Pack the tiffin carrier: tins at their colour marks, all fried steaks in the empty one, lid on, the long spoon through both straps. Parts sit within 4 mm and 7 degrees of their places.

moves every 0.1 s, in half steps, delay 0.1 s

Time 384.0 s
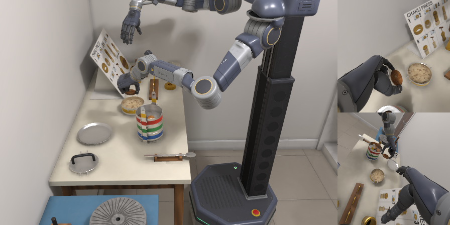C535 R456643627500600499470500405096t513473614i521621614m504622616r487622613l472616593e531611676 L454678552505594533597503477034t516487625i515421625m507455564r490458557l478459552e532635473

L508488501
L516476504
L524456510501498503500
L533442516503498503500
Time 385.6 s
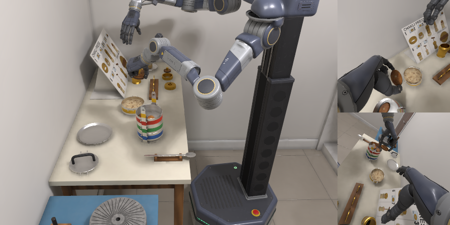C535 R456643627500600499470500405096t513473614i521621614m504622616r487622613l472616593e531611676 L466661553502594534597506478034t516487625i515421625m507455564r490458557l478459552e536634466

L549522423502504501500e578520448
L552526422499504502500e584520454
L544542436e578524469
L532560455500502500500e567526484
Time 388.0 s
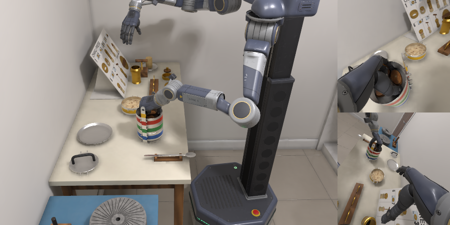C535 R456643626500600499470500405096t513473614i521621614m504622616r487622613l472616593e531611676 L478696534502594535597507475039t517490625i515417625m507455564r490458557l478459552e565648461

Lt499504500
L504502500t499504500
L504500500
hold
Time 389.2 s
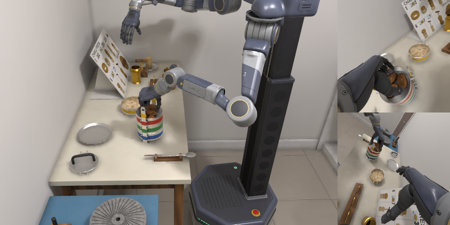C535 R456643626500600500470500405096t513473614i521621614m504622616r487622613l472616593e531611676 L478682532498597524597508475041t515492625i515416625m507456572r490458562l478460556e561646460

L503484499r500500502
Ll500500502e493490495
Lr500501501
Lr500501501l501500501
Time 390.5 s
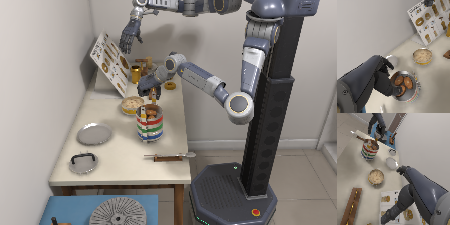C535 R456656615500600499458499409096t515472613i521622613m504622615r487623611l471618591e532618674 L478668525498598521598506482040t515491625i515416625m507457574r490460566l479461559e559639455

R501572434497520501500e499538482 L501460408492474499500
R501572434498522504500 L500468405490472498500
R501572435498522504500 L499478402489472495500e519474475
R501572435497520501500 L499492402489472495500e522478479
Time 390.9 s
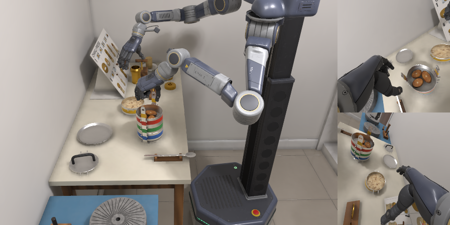C535 R456672600498600498444497417096t515472613i521622613m504622615r487623611l471618591e532627669 L478661504496599513600504503040t515491625i515416625m506457574r490460566l479461559e564635449

R501572435499520502500 L501508403489472495500e525490486
R502568438499520502500 L500524405491472496500e527498492
R501560444499518502500 L499534409491472496500
R502546458499514502500 L500538416492474494500
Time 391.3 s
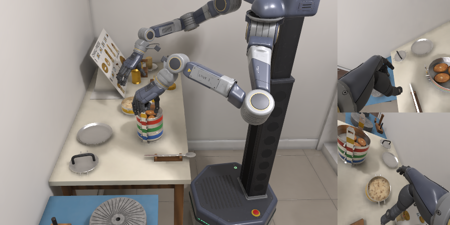C535 R455687587498600497432497426096t515472613i521622613m504622615r487623611l471618591e529634662 L477665483497600505597501524040t515491625i515416625m507457574r490460566l479461559e571634447

R502530473499508502500 L501536425492478494500
R502516486499504502500 L500530442493482497500
L500518463494488498500
L501508481498494499500e499496497
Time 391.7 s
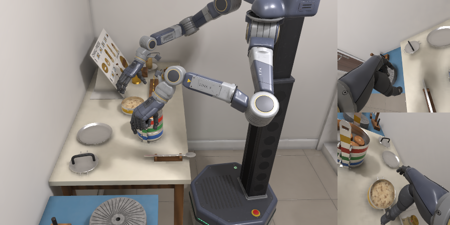C535 R455692583497600497429496429096t515472613i521622613m504622615r487623611l471618591e529637659 L477672469500600501593500537040t515491625i515416625m506457574r490460566l479461559e573635448

hold
hold
hold
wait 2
R500498504 L501500503
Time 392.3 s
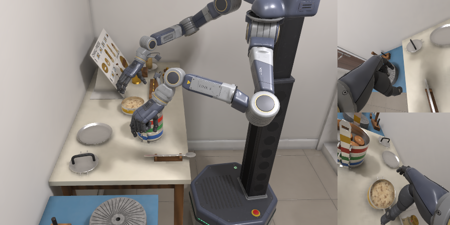C535 R455692583497600497429496429096t515472613i521622613m504622615r487623611l471618591e529638659 L477672468500600501593500538040t515491625i515416625m507457574r490460566l479461559e574635447

L500500504
hold
hold
hold
R501508498
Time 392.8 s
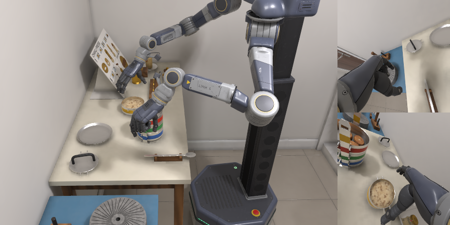C535 R455691583497600497429496429096t515472613i521622613m504622615r487623611l471618591e529637659 L477673469500600501593500538040t515491625i515416625m507457574r490460566l479461559e573635448

R500518496
R497534492
R493548491
R496554494e495512481
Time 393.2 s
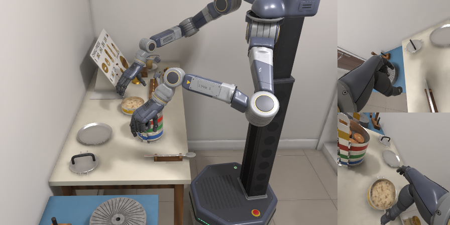C535 R454697582497600497429496429096t515472613i521622613m504622615r487623611l471618591e529640656 L477673469500600501593500538040t515491625i515416625m507457574r490460566l479461559e573635448

R500554496
R501552498
R503548499
R502536501
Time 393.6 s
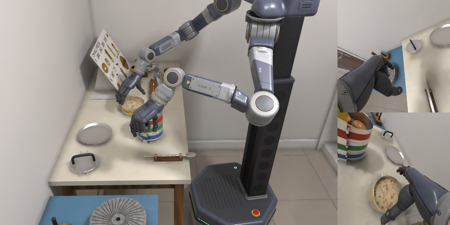C535 R454709581497600497429496429096t515472613i521622613m504622615r487623611l471618591e529643653 L477673469500600501593500538040t515491625i515416625m507457574r490460566l479461559e573635448

R502524501
R502510501
hold
hold
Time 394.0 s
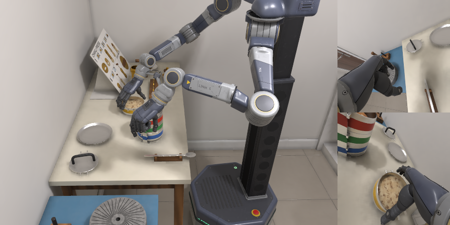C535 R453714581497600497429496429096t515472613i521622613m504622615r487623611l471618591e529644651 L477673469500600501593500538040t515491625i515416625m506457574r490460566l479461559e573635448

R504498502500498500500t500504502i500497502m500496503r500495503l500495504
R504500502t500505503i500496503m500495504r500495504l500495505
Rm500495504r500495504l500495504
Rt500503503i500497503m500495504r500495503l500492505
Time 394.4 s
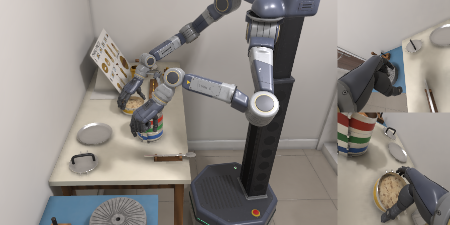C535 R454714581497600497430496429096t515476616i521618616m504618619r487619615l472612597e529644652 L477673469500600501593500538040t515491625i515416625m506457574r490460566l479461559e573635448

Rt500502502i500497503m500495504r500494504l500496503
Rt501500500i500495503m500494503r500495503l500495504
Rt500496497i500493504m500498500r500495503l500496503
Rt500496497i500494503r500495503l500495503
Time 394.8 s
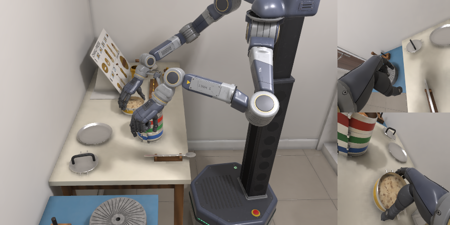C535 R454714581497600497430496429096t515476616i521613620m504613622r487612619l472605602e529644652 L477673469500600501593500538040t515491625i515416625m507457574r490460566l479461559e573635448

Rt500499499i500499501m500499500l500498501
Rt500518507i499493502m500495502l500502499
Rt501534510i499484504m500489502
Rt502546508i499476505m500486502
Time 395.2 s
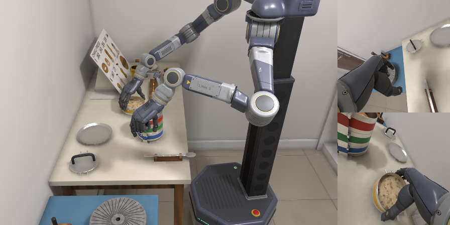C535 R454714581497600497430496429096t515480619i521612621m504612622r487609621l471605602e529644652 L477673469500600501593500538040t515491625i515416625m507457574r490460566l479461559e573635448

Ri499474505m500484502r500492502 L502498501
Rt500540505i499472506m500482503r501489503
R502498501t498540504
R502490501t497539504i500471506
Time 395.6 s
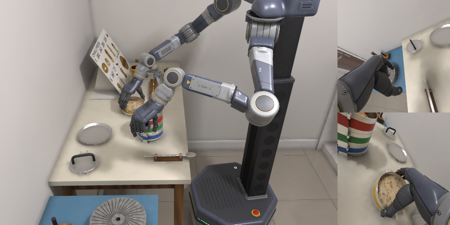C535 R454714581497600498430496429096t518483620i521612620m504613622r487608621l472605602e529644652 L477673468500600501593500538040t515491625i515416625m507457574r490460566l479461559e573635448

R504476502497500501500
R504448500t495539504r501491502e495484517
R507426494500502500500
R519414480500506500500t494538504m501481503
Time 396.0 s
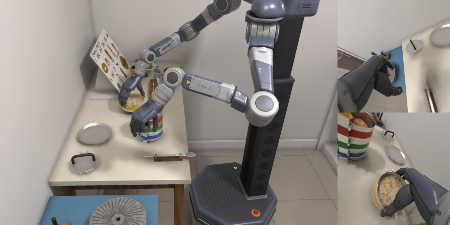C535 R454704580497600497430496429096t517482621i521613620m504613622r487608621l472605602e529641655 L477673469500600501593500538040t515491625i515416625m507457574r490460566l479461559e573635447

R528408468500510500500
R532408464500512500500t494537504i500470507r502490502
R533408462500512500500e484486498
R533410462498512499500e474482494
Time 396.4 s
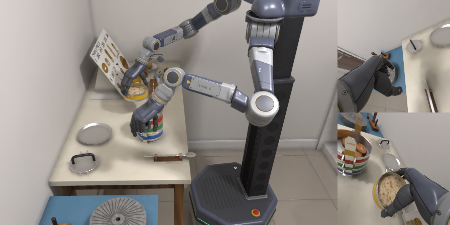C535 R461684573497600497424496435096t516482621i522613620m504613622r488609621l472605602e527639656 L477672468500600501593500538040t515491625i515416625m506457574r490460566l479461559e573635447

R533410462500512500500t494536504i499469506m500480503e470480490
R533410462500512500500e464478483
R533412462500512500500e459472479
R532420465500510500500t495535504i499469506r501489503e458472476
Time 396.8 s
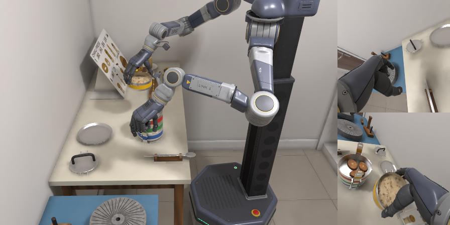C535 R468663563496600497418495443096t514482620i522612620m504613622r488609621l472605602e520634652 L477672469500600501593500538040t515491625i515416625m506457574r490460566l479461559e573635448

R527428470500508500500e460472475
R519448480500506500500e470478479
R512468487e482486486
R508486497500502500500t496534504i499468506r501488503e492494494
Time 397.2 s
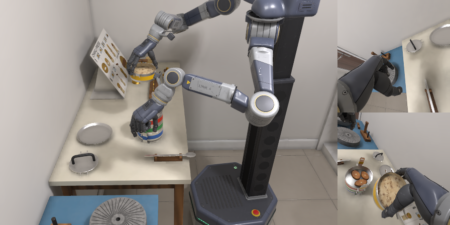C535 R472654559496600497416495447096t514482620i522612620m504613622r488609621l472605602e513630648 L477673468500600501593500538040t515491625i515416625m506457574r490460566l479461559e573635448

R504494500e497498501
hold
hold
R505500489
R506502474t497534505i499467506m500480503r501487503
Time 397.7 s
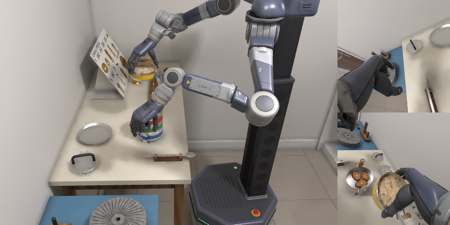C535 R472654559496600497415495447096t514482620i522612620m504613622r488609621l472605602e513629647 L477672469500600501593500538040t515491625i515416625m507457574r490460566l479461559e573635448

R511504453498500499500
R516508435
R518510425e471494438
R518510425500502500500t498535505r501490502e473492435
